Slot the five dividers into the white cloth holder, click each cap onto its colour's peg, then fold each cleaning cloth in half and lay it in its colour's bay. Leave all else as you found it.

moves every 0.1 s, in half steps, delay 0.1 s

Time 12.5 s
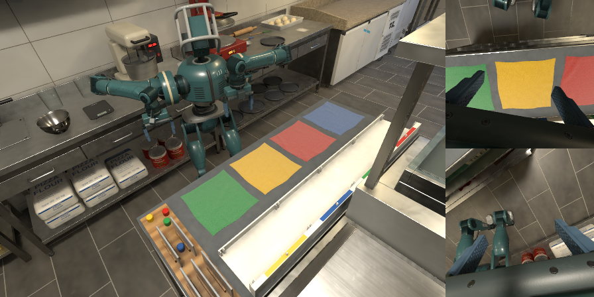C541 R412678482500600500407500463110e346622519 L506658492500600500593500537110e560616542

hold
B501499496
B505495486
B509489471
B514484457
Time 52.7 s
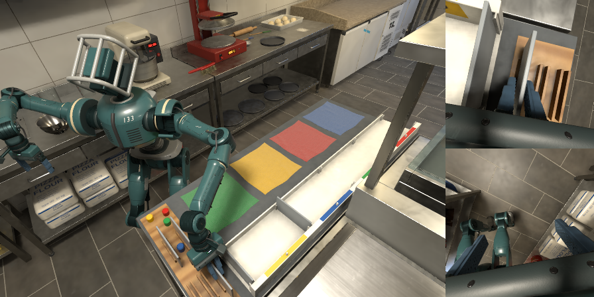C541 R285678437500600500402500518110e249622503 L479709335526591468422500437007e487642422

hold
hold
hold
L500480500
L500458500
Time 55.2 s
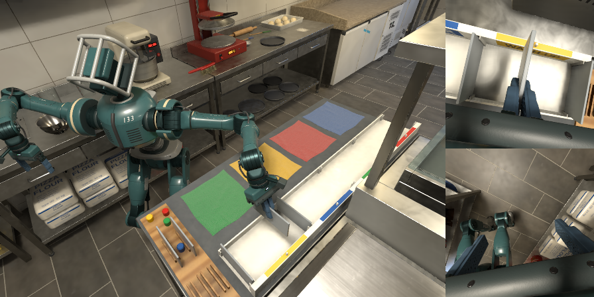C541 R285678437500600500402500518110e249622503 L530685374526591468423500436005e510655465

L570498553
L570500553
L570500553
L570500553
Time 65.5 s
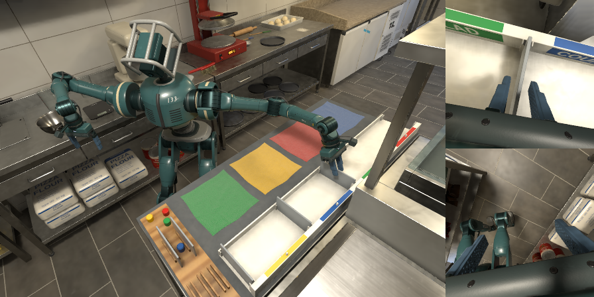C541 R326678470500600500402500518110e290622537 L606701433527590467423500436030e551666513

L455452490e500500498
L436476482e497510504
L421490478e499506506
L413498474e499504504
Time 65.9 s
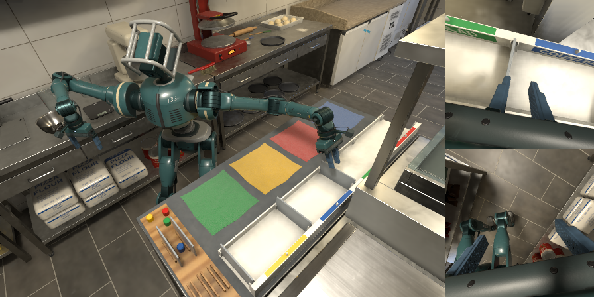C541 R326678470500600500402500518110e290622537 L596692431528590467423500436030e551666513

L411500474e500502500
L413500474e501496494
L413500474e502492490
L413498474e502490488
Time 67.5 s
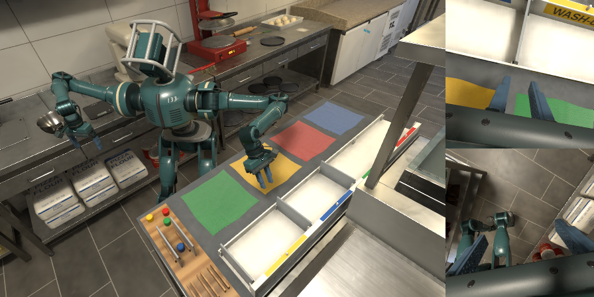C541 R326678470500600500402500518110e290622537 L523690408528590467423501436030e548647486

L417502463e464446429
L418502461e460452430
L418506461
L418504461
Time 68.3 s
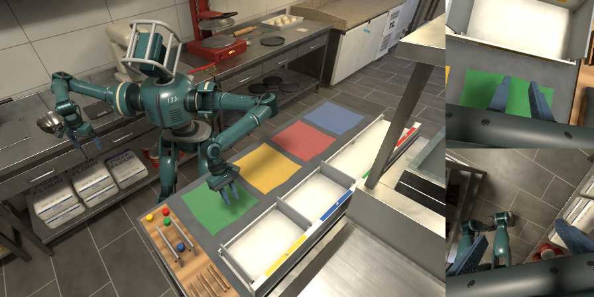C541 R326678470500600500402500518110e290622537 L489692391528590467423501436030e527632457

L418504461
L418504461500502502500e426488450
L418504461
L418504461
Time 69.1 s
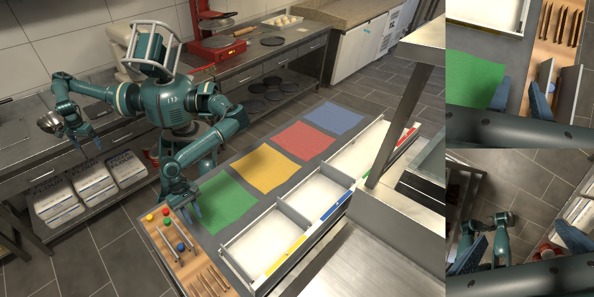C541 R326678470500600500402500518110e290622537 L455694374527590467423500436030e495631438

L449504477
L474500487
L491500496
hold
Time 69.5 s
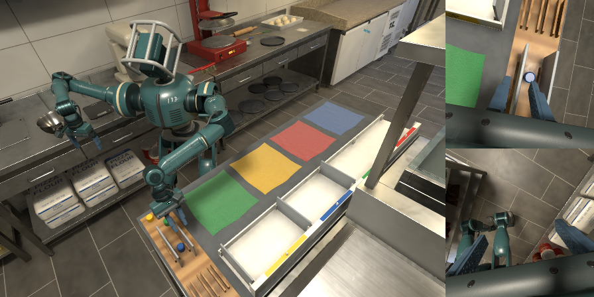C541 R326678470500600500402500518110e290622537 L446694370527590467423500437030e487633436

hold
L502508498
L503520496
L503530496
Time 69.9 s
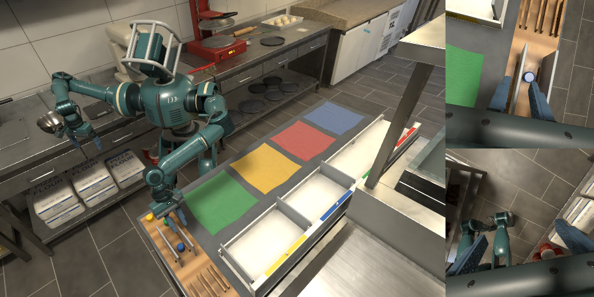C541 R326678470500600500402500518110e290622537 L446696370527590467423500437030e487634436

L501534496
L500536498
L502534498
L502534498
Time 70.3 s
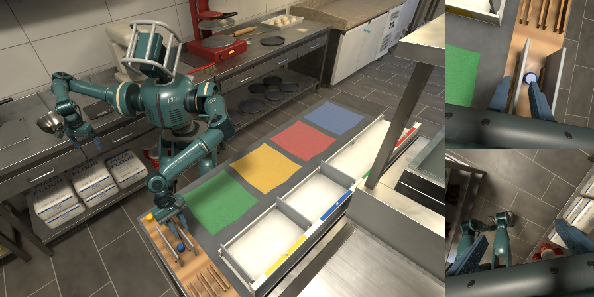C541 R326678470500600500402500518110e290622537 L447703369527590467423500437030e487637435

L502534498
L500530498
L502524498
hold
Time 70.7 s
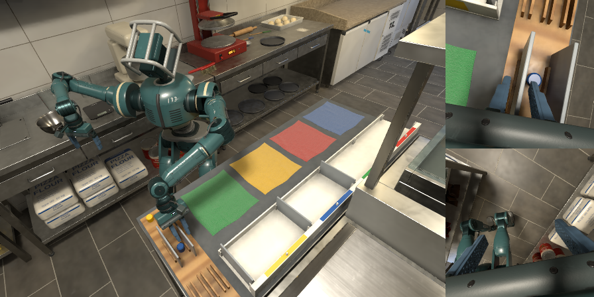C541 R326678470500600500402500518110e290622537 L447709369527590467423500437030e487641435

L500504500
hold
L500500500500500500470
hold
hold
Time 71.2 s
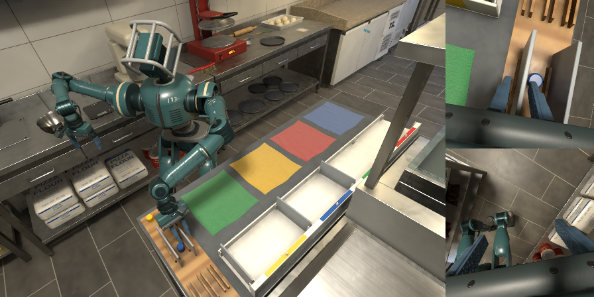C541 R326678470500600500402500518110e290622537 L447710369527590467423500437020e487641435

hold
hold
hold
hold
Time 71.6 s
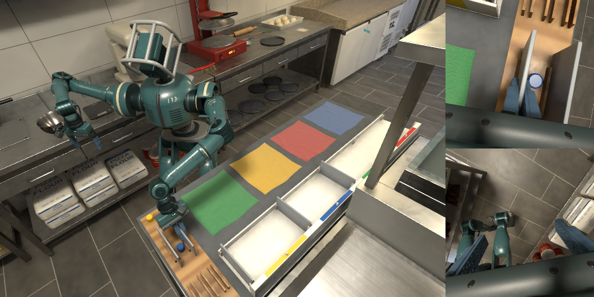C541 R326678470500600500402500518110e290622537 L447710369527590467423500437005e487641435

hold
L500480500
L500458498e499472504
L500430498
L502416500
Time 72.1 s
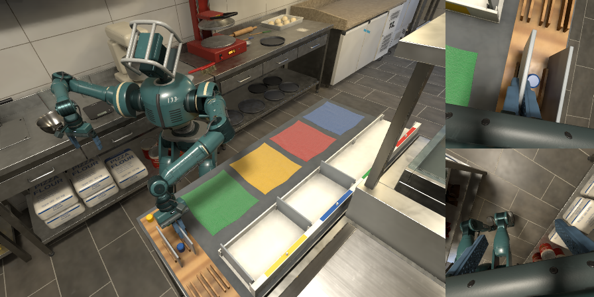C541 R326678470500600500402500518110e290622537 L447702369527590467423500437005e487636435

L508412503
L515420505
L538446513
L561472521
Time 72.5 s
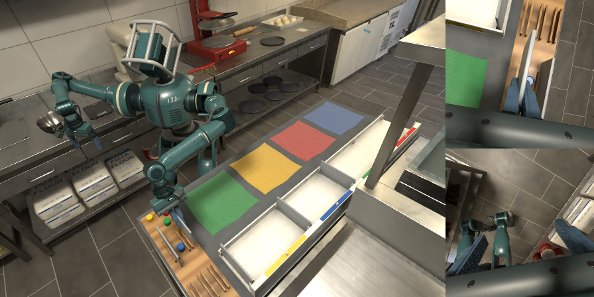C541 R326678470500600500402500518110e290622537 L451686370527590467423500437005e491629438

L578490528
L584496531
L586498532
L588500532
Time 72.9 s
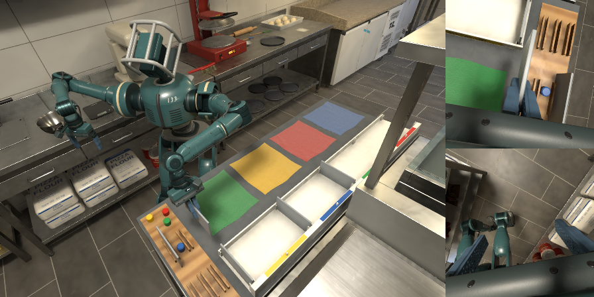C541 R326678470500600500402500518110e290622537 L468685376527590467423500437005e508628445

L588498532
L585498534e569504545
L586498532e565504548
L586498532
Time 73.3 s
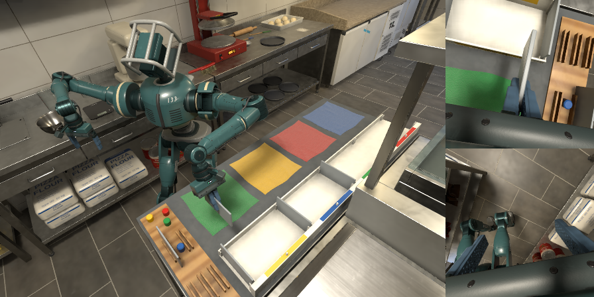C541 R326678470500600500402500518110e290622537 L486685383527590467423500437005e524629455

L586498532
L588498532500498498500
L586498532
L586498532
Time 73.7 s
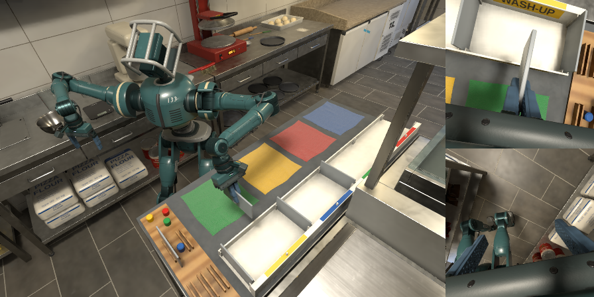C541 R326678470500600500402500518110e290622537 L504684390528590467423500436005e536634466

L585498534
L586498532
L584498531
L586496532
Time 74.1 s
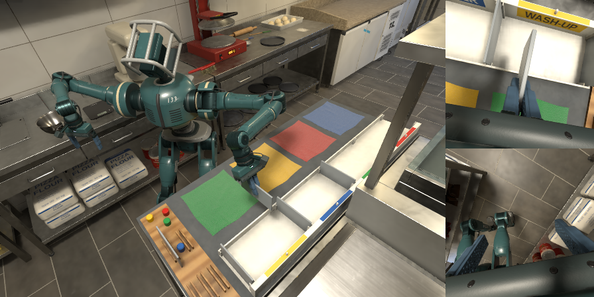C541 R326678470500600500402500518110e290622537 L521684397527590467423500436005e545641479

L587498536
L587500536
L585500536
L583500537
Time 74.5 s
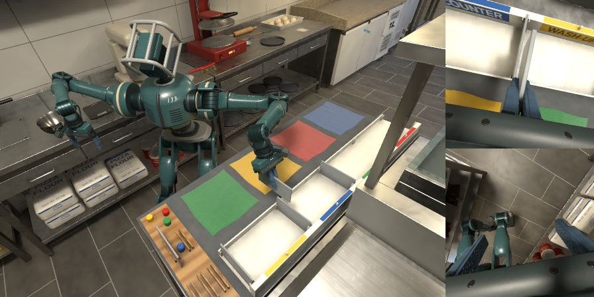C541 R326678470500600500402500518110e290622537 L539684405527590467423500436005e550650491

L583500537
L585500538
L585500538e503538539
L585500538e501540539
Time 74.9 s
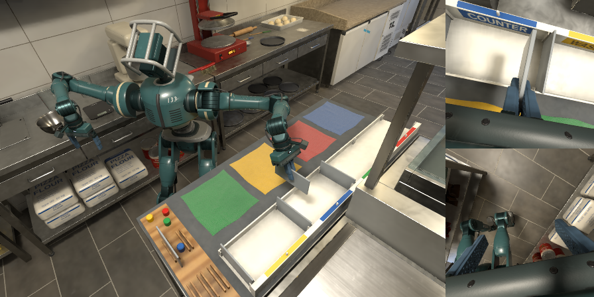C541 R326678470500600500402500518110e290622537 L556684413527591467423500436005e552657502

L585500538e500532535
L583500537e499526528
L583500537e498524524
L583500535
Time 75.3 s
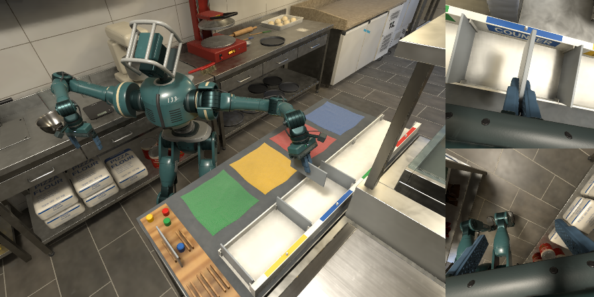C541 R326678470500600500402500518110e290622537 L574685421527591467423500436005e551664508

L585500538
L585500538
L585500538
L581500535e500504500
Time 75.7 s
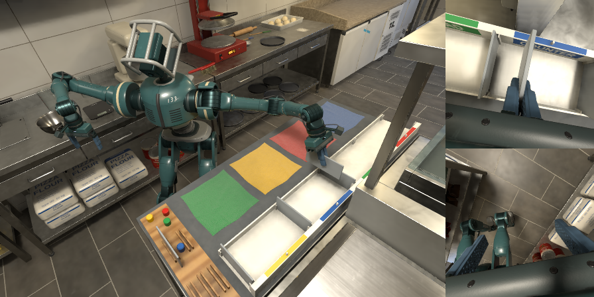C541 R326678470500600500402500518110e290622537 L591685429527591467423500436005e551665511

L568500530
L549498523
L528498513
hold
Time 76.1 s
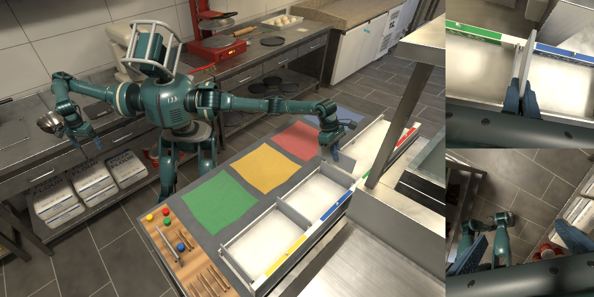C541 R327678470500600500402500518110e290622537 L602685434527591467423500436005e551665510

hold
hold
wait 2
B497503500
B491508500
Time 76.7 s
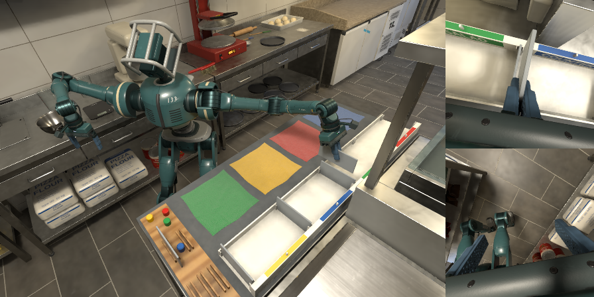C541 R327678470500600500402500518110e290622537 L602685434527591468423501436005e551665511

B483514500
B476520500
B470525500
B465529500
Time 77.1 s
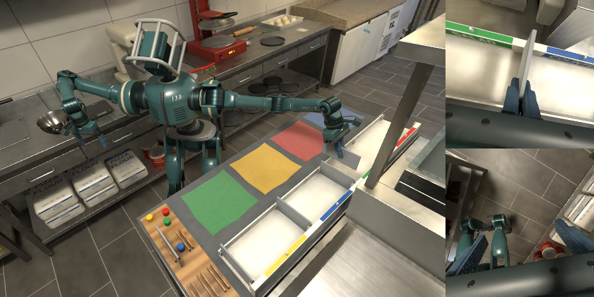C541 R334678477500600500402500518110e300622544 L610685441528590468423501436005e561665518

B462533499
B459535499
B457537500
B456537500
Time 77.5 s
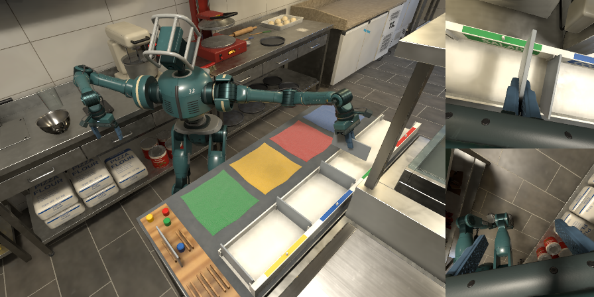C541 R351678490500600500402500518110e317622559 L627685454527591468423501436005e578665532

B456537500
B458536499
B460533500
B465530500
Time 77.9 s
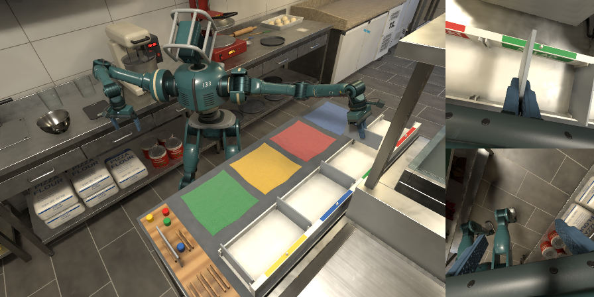C541 R369678505500600500402500518110e335622573 L645685469527590467423500436005e596665546

B469526500
B475521499
B481516499
B489510500
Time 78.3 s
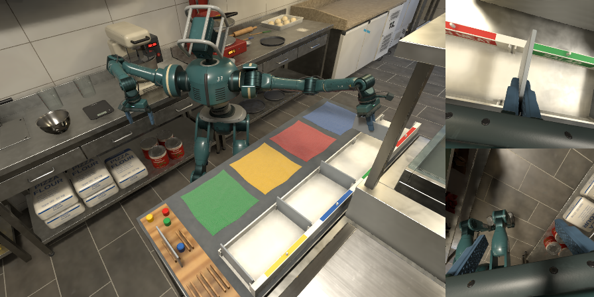C541 R381678516499600500402499518110e346622583 L657685479527591467423500437005e607665555

B495504500
hold
hold
hold
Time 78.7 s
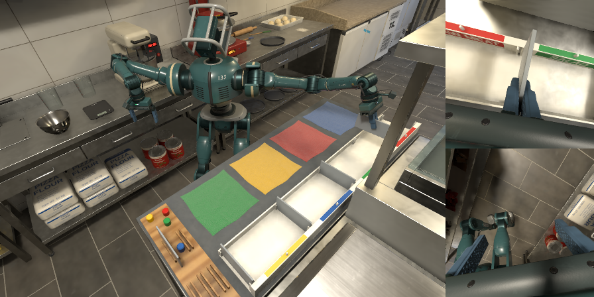C541 R383678517500600500402500518110e347622584 L659685480527590467423500437005e608665556

hold
hold
hold
L504506499
L508514499
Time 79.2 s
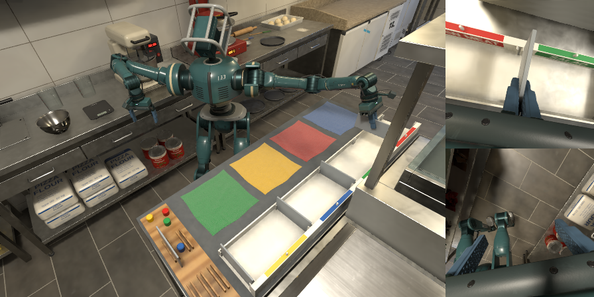C541 R383678517500600500402500518110e347622584 L659685480527590467423500437005e608665556

L512522500
L512528500
L508532499
L502532498
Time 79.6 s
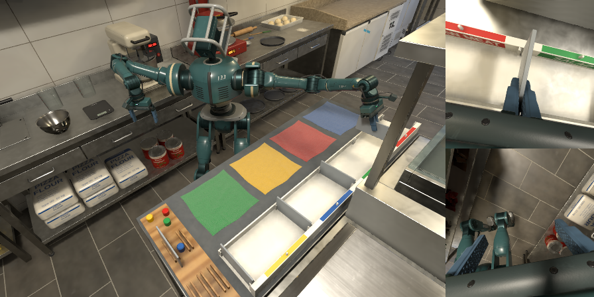C541 R383678517500600500402500518110e347622584 L661690480527591467423501437005e608665557

L500528500500498502500
L500522500
L500512500500500500500
hold
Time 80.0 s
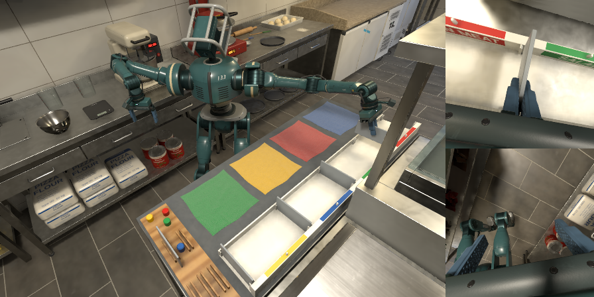C541 R383678517500600500402500518110e347622584 L662695480527591468423500436005e608666558

hold
hold
L502502500
L504504499
L505508497
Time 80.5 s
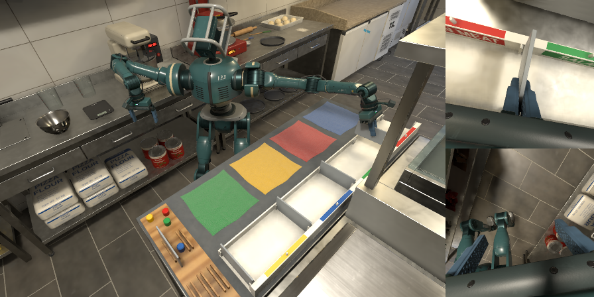C541 R383678517500600500402500518110e347622584 L662696480527591467423500436005e608666558

L505508495
L503510496
L500510498e498508498
L500512502
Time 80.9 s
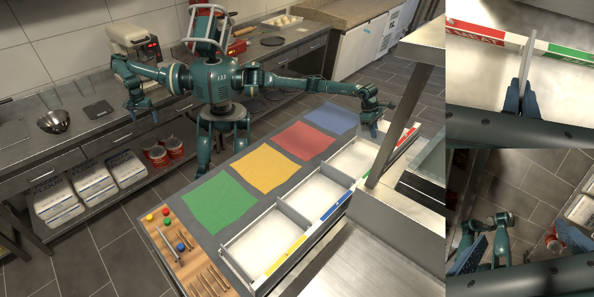C541 R383678517500600500402500518110e347622584 L663698479527591467423500436005e608666558

L500512502
L500510500
L500510500
L502510498
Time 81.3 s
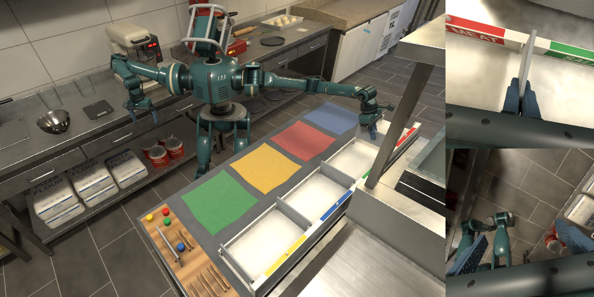C541 R383678517500600500402500518110e347622584 L662700479527591467423500436005e607667558

L503508496
L503508496
L502506498
L502506498
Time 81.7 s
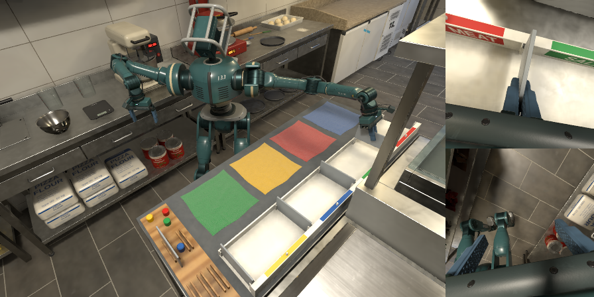C541 R383678517500600500402500518110e347622584 L663702479527591467423500436005e608667558

L502508500
L500510500
L500512502
L500512500
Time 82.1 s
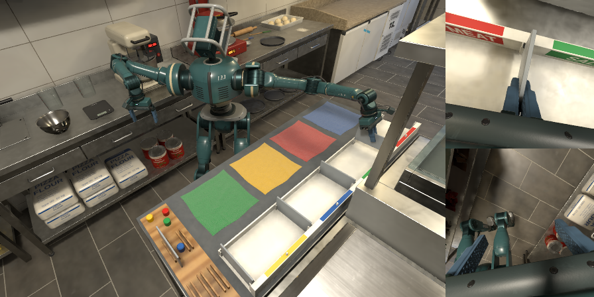C541 R383678517500600500402500518110e347622584 L663704479527591467423500436005e607667558

L500510500
L500510500
L500512500
L500512500
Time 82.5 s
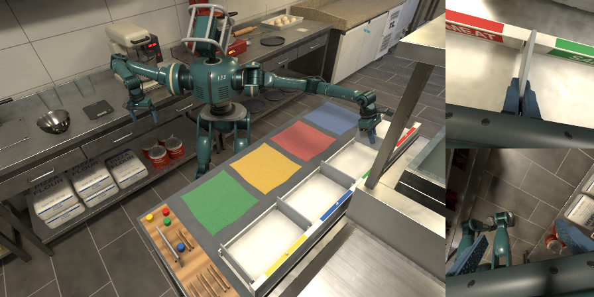C541 R383678517500600500402500518110e347622584 L663707479527591467423500436005e607668558

L500512500
L500512500
L500512500
L500512500
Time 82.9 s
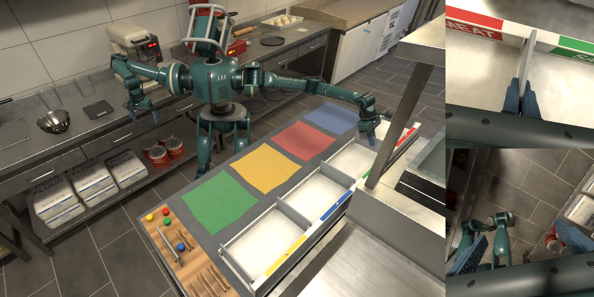C541 R383678517500600500402500518110e347622584 L663709479527591467423500436005e607668559

L500510500e498508500
L500510500e498508500
L500508500e498506500
L500506502
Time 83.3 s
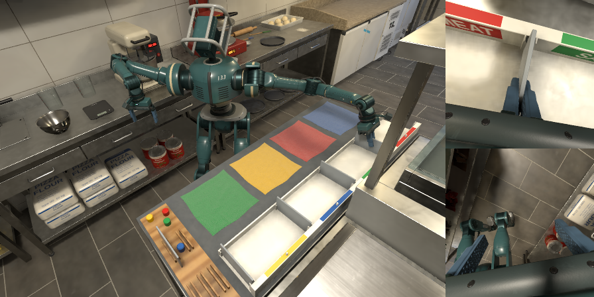C541 R383678517500600500402500518110e347622584 L663711478527591468423500436005e607669558

hold
hold
hold
L502502500500500500525
L500500500
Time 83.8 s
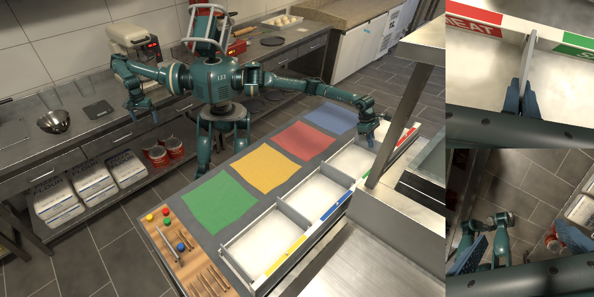C541 R383678517500600500402500518110e347622584 L663712479527591468423500436007e607669559

L500500500
hold
hold
hold
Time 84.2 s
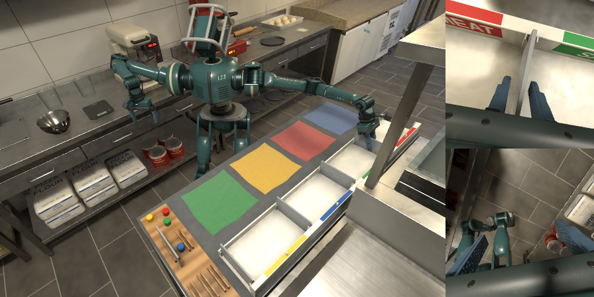C541 R383678517500600500402500518110e347622584 L663712479527591468423500436030e607669559

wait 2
L500478502
L498454502
L496428501
L492418501e502490490
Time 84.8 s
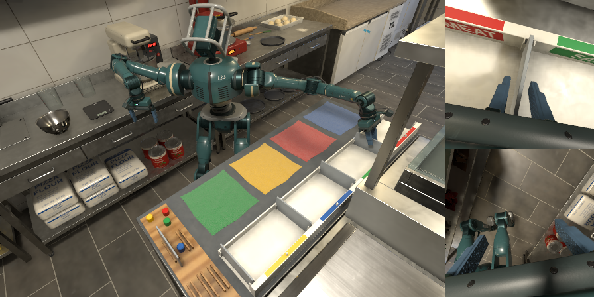C541 R383678517500600500402500518110e347622584 L663703479527591467423500436030e607667558

L472428495
L448452487
L426476481
L413492476
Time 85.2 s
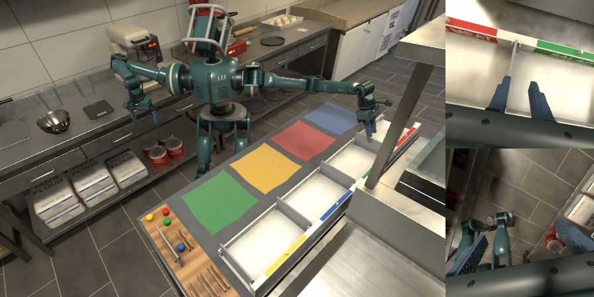C541 R383678517500600500402500518110e347622584 L653692477527590467423500436030e608667558

L407498473e499504504
L405500473e499506496
L405498473
L403498473
